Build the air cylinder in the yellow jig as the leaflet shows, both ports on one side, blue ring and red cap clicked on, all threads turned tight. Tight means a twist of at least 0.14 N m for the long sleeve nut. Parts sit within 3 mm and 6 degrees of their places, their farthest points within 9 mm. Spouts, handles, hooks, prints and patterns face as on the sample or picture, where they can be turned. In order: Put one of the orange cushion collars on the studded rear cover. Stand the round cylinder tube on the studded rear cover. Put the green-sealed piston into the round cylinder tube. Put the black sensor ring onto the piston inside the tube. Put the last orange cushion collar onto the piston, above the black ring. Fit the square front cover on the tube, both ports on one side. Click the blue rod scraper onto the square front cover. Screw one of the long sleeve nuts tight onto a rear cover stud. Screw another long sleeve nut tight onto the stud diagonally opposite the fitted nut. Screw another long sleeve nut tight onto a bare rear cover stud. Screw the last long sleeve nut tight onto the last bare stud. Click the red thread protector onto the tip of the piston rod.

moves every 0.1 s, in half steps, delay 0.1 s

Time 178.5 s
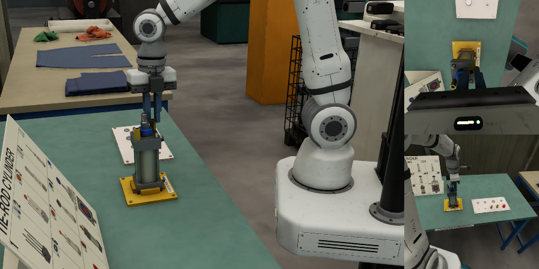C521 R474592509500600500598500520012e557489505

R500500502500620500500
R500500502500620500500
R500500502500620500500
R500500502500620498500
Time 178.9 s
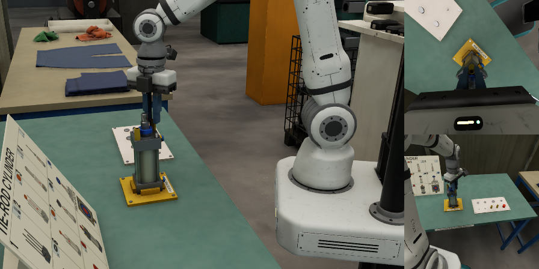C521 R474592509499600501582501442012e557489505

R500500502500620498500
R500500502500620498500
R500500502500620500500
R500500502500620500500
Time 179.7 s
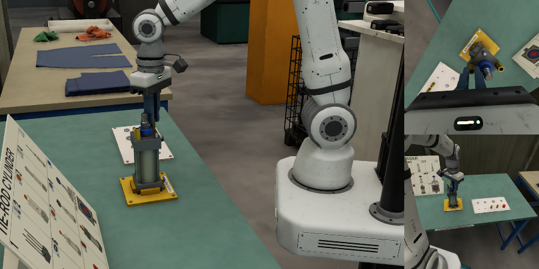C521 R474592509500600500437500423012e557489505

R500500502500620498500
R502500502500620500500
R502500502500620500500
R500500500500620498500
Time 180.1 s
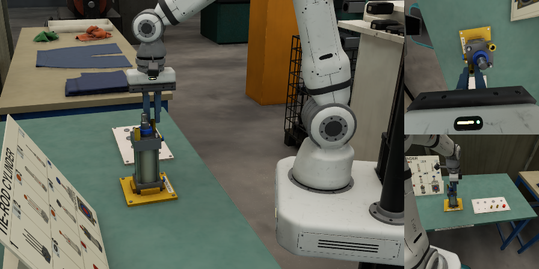C521 R474592509500600500400500494012e557489505

R500500500500620498500
R500500500500620498500
R500500500500618500500
R500500500500618500500
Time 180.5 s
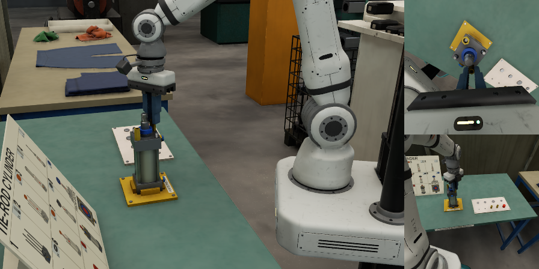C521 R474592509500600500428501569012e557489505

R500500500500618500500
R500500500500602498500
R500500500500560498500
R500500502500522500500
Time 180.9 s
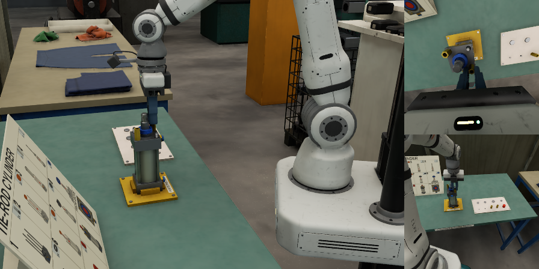C521 R474592509500600500486500599012e557489505

hold
hold
R500500500500500500510
R500500500500500500507
hold
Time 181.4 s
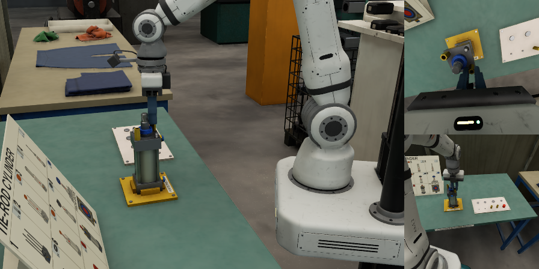C521 R474592509500600500488500599013e557489505

hold
R500494500500482500500
R500482500500442500500
R500474500500408500500
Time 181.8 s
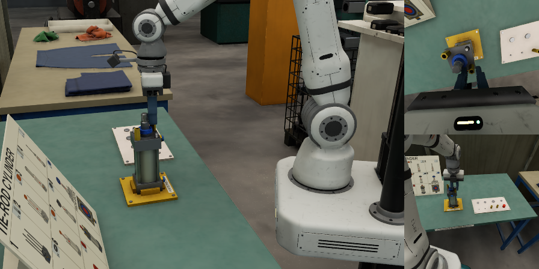C521 R474591509500600500472500596019e557489505

R502482500500390500500
R502494500500388502500
R500500500500386502500
R500500502500386500500
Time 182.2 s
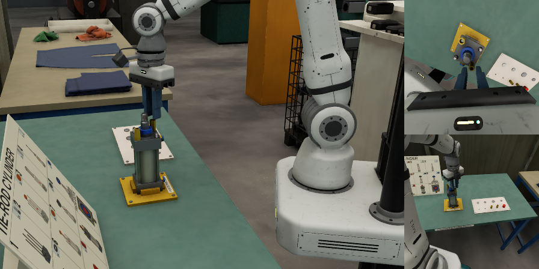C521 R474588509500600500413500550019e559489505

R500500502500386500500
R500500500500388500500
R500500500500388500500
R500500500500386500500
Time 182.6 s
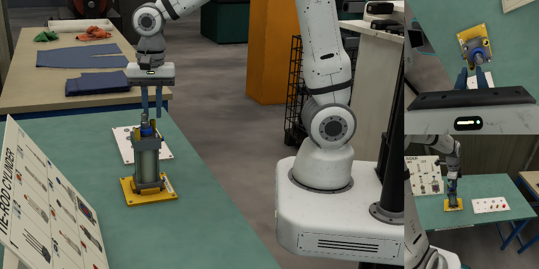C521 R474588509501600500403501474019e558489505

R500500500500386502500
R500500500500386502500
R502500500500386502500
R500506500500388500500
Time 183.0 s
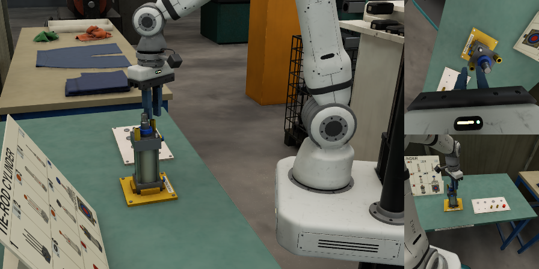C521 R474588509500600500459500409019e558489505

R500518500500388500500
R500524500502404500500
R500518500502442502500
R500506500
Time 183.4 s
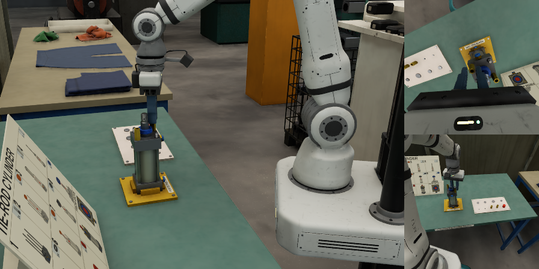C521 R474592509500600501511501401019e557489505

hold
hold
R500500500500500500487
hold
hold
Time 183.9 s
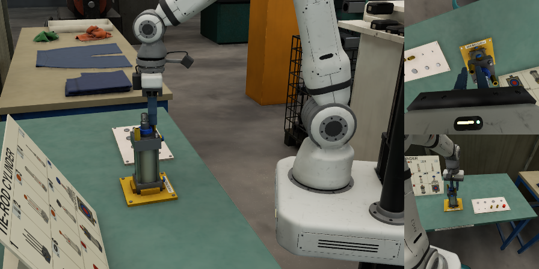C521 R474592509500600501513501401019e557489505

hold
hold
hold
R500498502500504500500
R500498502500534498500
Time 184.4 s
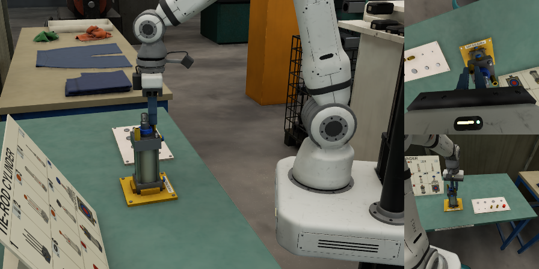C521 R474592509500600501513501401012e557489505

R500498502498574498500
R500500502500602500500
R500500502500610500500
R500500500500610500500
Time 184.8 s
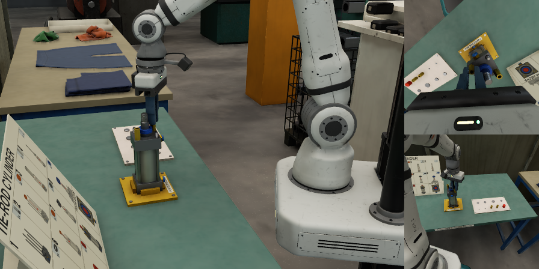C521 R474592509500600501454501411012e557489505

R500500502500610498500
R500500502500610498500
R500500502500610500500
R500500502500612500500
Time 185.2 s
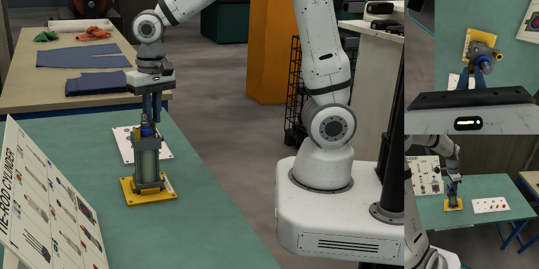C521 R474592509501600500410501457012e557489505

R500500502500610500500
R500500502500578498500
R500500502500538500500
R500500500
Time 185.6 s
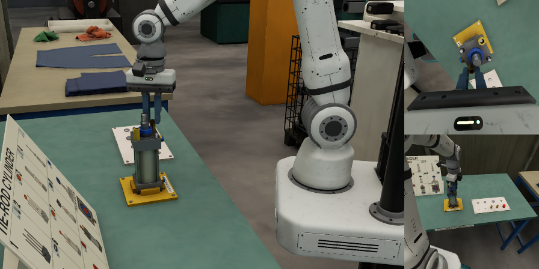C521 R474592509501600500401501517014e556489505

hold
hold
R500500500500528500500
R500500500500550500500
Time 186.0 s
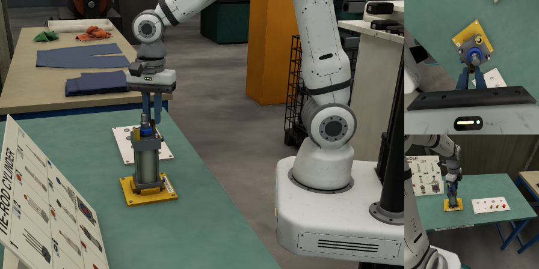C521 R474592509500600500402500520014e557489505

R500500500500544500500
hold
hold
hold
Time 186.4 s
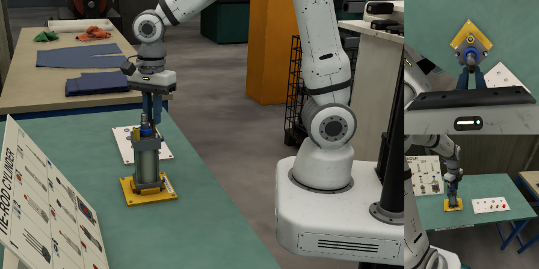C521 R474592509500600500410500543014e557489505

R500500500500544500500
R500500500500580500500
R500500500500568500500
hold
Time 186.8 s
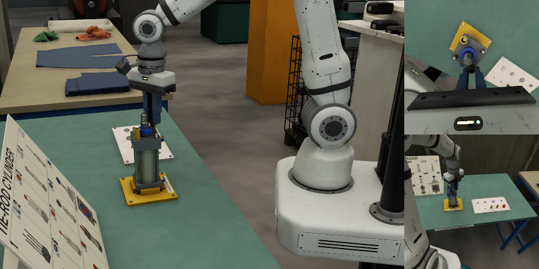C521 R475592509500600500429500570012e557489505

R498500500500504500500
hold
hold
R500500500500526500500
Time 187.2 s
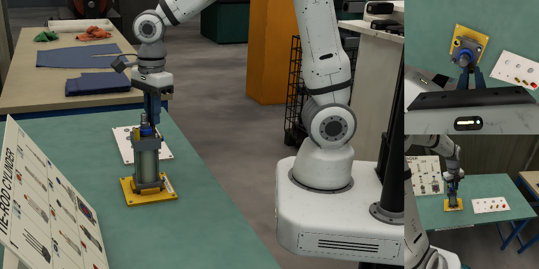C521 R474592509500600500433500574012e557489505

R500500500500548500500
R500500500500542500500
R498500500500520500500
hold
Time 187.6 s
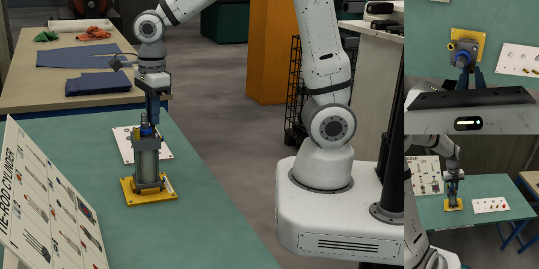C521 R475592509500600500451500587012e557489505

hold
R498500500500502500510
R498500500500502500504
hold
hold
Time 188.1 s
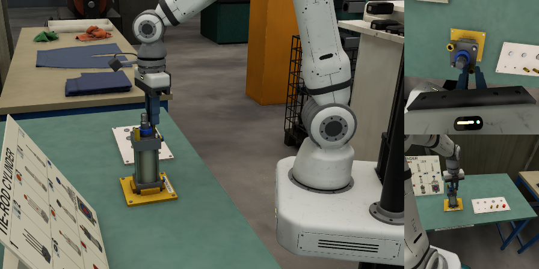C521 R474592509500600500452500588016e557489505

hold
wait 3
R502476500500500500506
R502456502500498500500
R500450502500496500500
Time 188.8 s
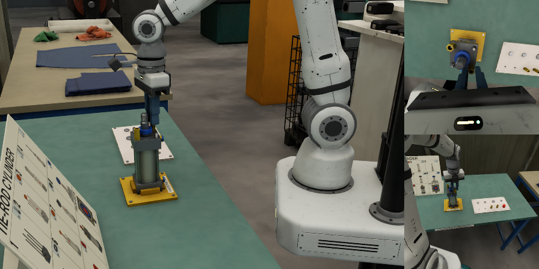C521 R474589509500600500452500588022e559489505

R499464508500490500500
R495486527500468500500
R495508547500444500500
R492526567500420502500
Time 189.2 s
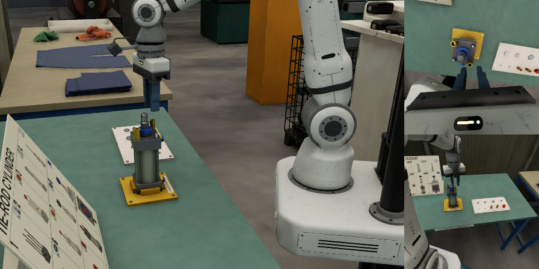C521 R474584513500600500440500580022e559489506

R489538578500406502500
R489544584500398502500
R489544584502394502500
R487546584502394502500
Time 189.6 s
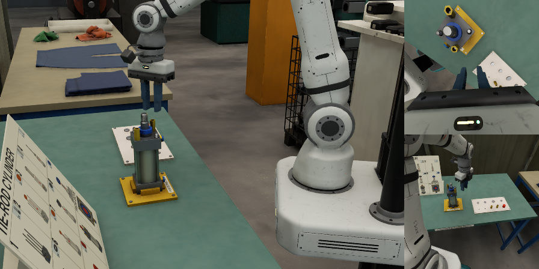C521 R472591528500600499404500527022e553491511

R489546582502394502500
R489548582502394500500
R489548582502394502500
R489550582502394502500
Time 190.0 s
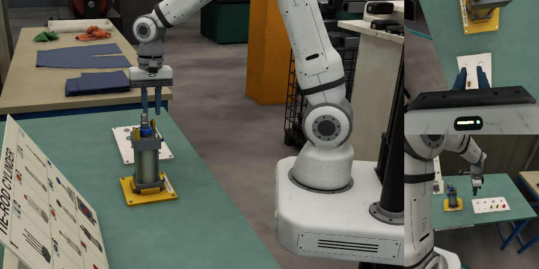C521 R470601545500600499410500456022e544494518

R489550582502394502500
R491550580502394500500
R489550580502394500500
R491554578502396502500
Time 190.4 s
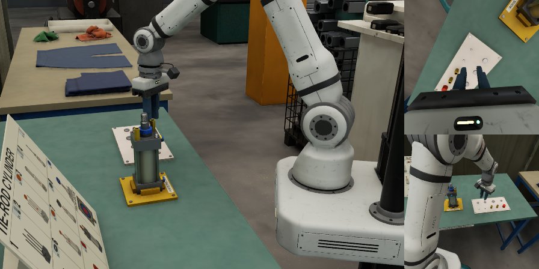C521 R468611561500600499463500407022e536500528

R490554572500400502500
R492546555500416502500
R496536539502438500500
R498520520502466500500
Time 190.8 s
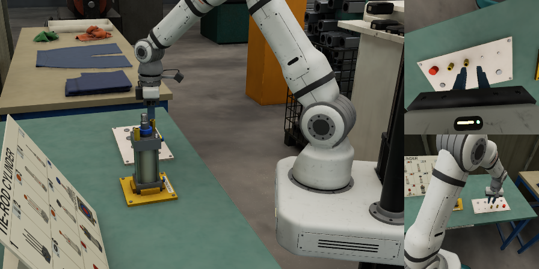C521 R466621574500600499525499403022e530507536

hold
hold
hold
hold
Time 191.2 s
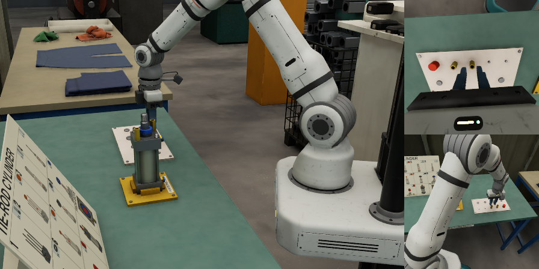C521 R466623576500600500534499406022e529507536

hold
R502508500500504500500
R504518500500508500500
R506526499500508500500
R504526500
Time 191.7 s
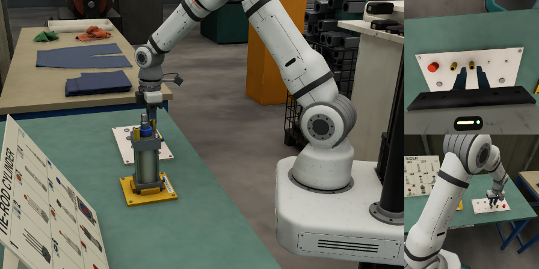C521 R467625576500600500531500405022e528508537

R502518500
hold
hold
hold
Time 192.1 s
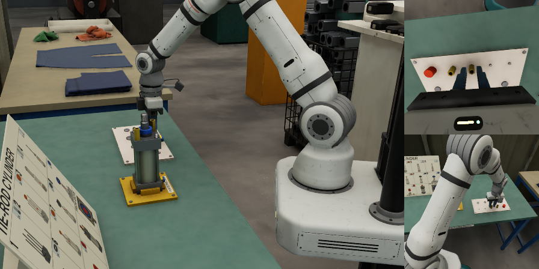C521 R467628576500600500530500405022e527509538

hold
R500500500500500500484
hold
hold
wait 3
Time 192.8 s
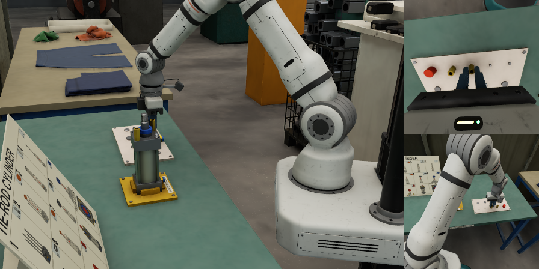C521 R467628576500600500530500405012e527509538

R500498498
R500484496500496500500
R501468492500488500500
R505452473500468502500
R509442453500446502500
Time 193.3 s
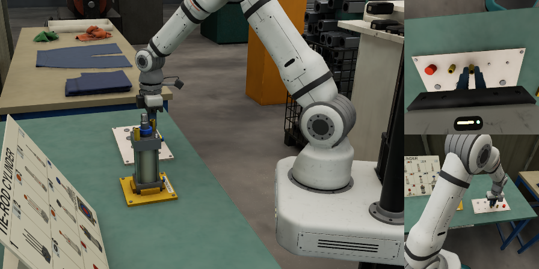C521 R467624574500600500535500406012e530506535

R510430432500426500500
R511426422500416500500
R513426416500412500500
R512428414500412500500
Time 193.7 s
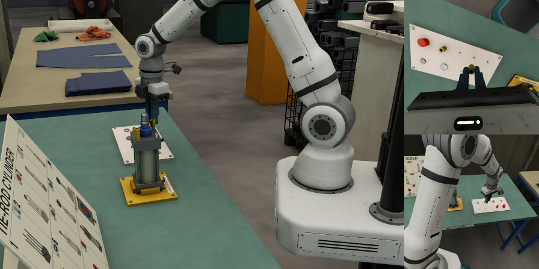C521 R469609559500600500582500442012e539498525

R514428412500412500500
R512430412500412500500
R514432410500412500500
R514434408500412500500
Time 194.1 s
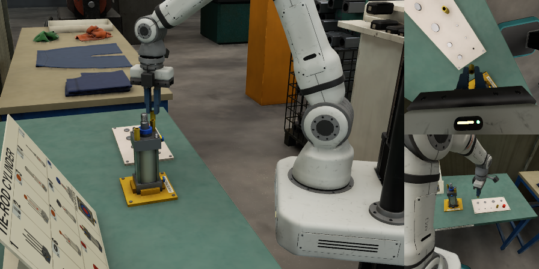C521 R471596543500600500600500492012e550492515

R513438406498412500500
R513440406498414500500
R515446404500414500500
R515450402500412500500
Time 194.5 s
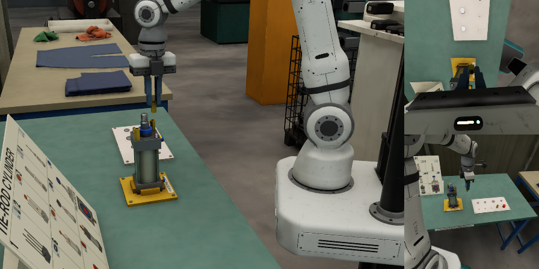C521 R474582522500600501582500557012e560489508

R515464400500414500500
R513478402498420498500
R511504418498430498500
R507526441498442500500
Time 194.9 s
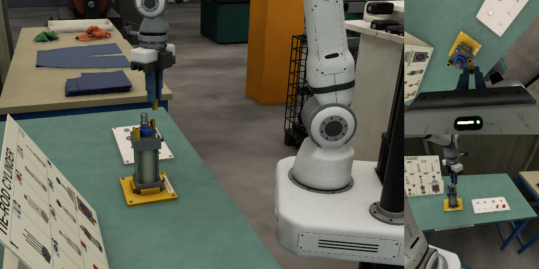C521 R477577505500600501544499590012e565488504

R504542465500452500500
R502542484500462500500
R501528494500478500500
R500512500
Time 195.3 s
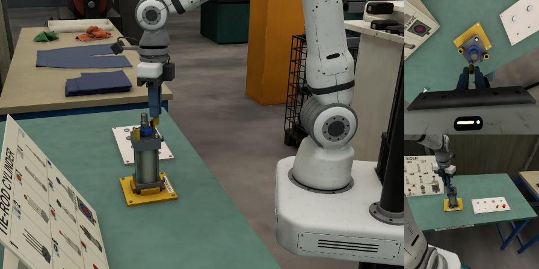C521 R477585498501600501514499599012e562488503

hold
hold
R500500500500500500500
R500502500
R500508500
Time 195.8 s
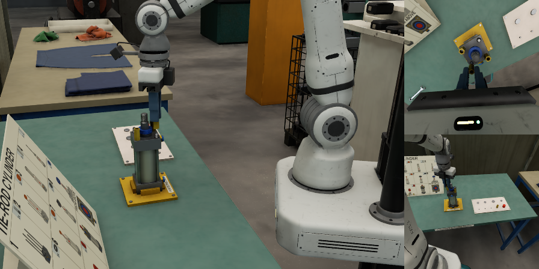C521 R477586498500600500513500599012e562488503

R500514500
R500520500
R502522500
R500520500
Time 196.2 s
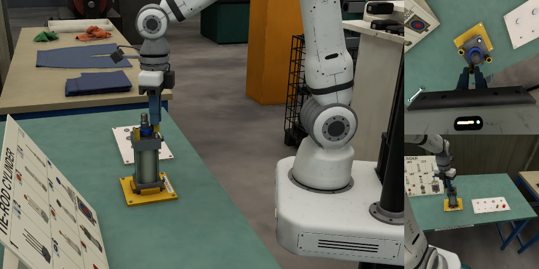C521 R477589498500600500513500599012e561488503

R500514500
hold
hold
R500504500500546500500
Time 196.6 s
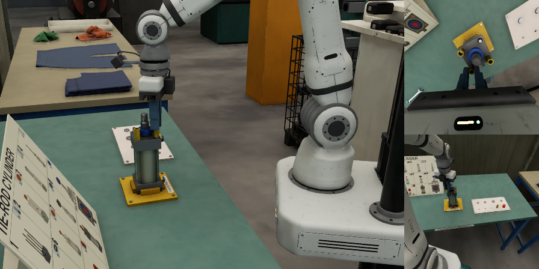C521 R477591498500600500513500599012e560489503

R500504500500594500500
R500504500500620500500
R500504500500622500500
R500504500500624500500
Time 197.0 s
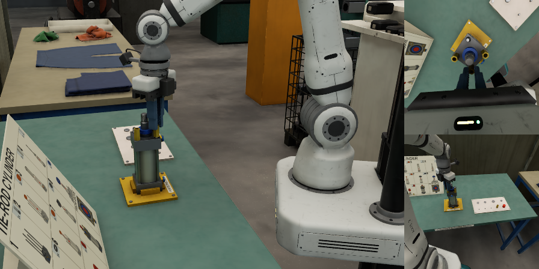C521 R477591498500600500574500567012e560489503

R500504500498624498500
R500504500498624498500
R500504500500624498500
R498504500500624498500
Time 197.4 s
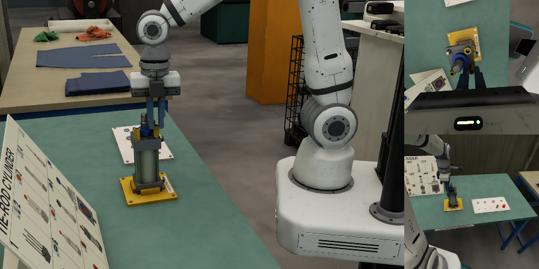C521 R478591498500600500600500499012e560489503

R498504500500622498500
R498504500500622500500
R498504500500624500500
R498504500500624500500
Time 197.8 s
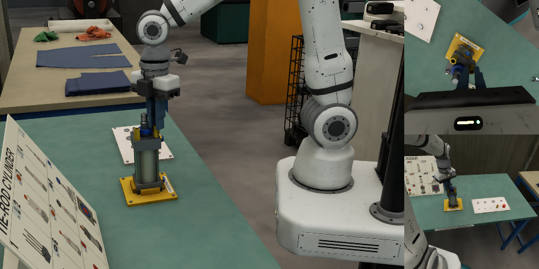C521 R478591498500600500566500425012e560488503

R498504500500624498500
R498504500500624498500
R498504500500624498500
R498504500500622500500
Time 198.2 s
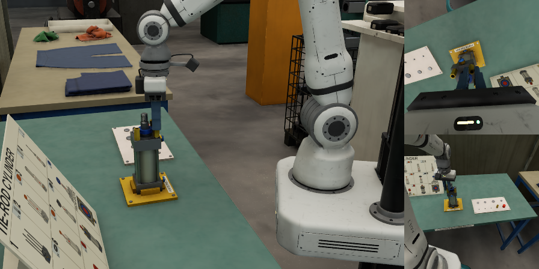C521 R478591498500600500487500401012e560489503

R498504500500622500500
R498504502500624500500
R498504502500624500500
R498504502500624500500
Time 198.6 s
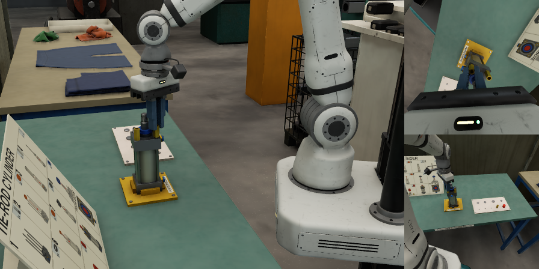C521 R478591498500600500418500443012e560488503

R498504502500624498500
R498504502498624498500
R498504502500624500500
R498504502500622500500
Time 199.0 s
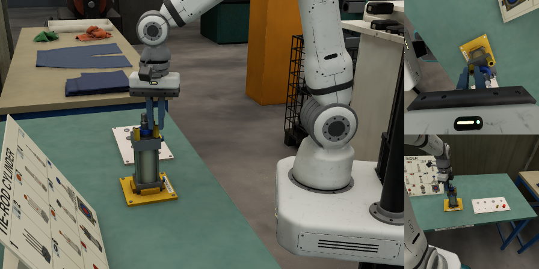C521 R478591498500600500403500524012e560489503

R498504502500622500500
R500504502500624498500
R500504502500616498500
R500504502500576498500
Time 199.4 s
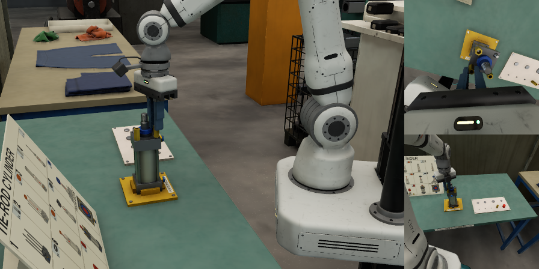C521 R477591498500600500453500588012e560489503

R500504502500534500500
hold
hold
R500500500
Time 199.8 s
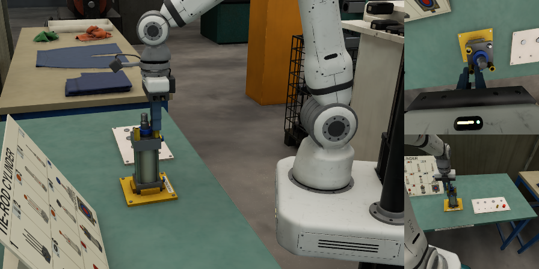C521 R477591498500600500476500597012e560489503

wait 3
R500500500500500500510
R500500500500500500507
hold
hold
R500498500500496500500
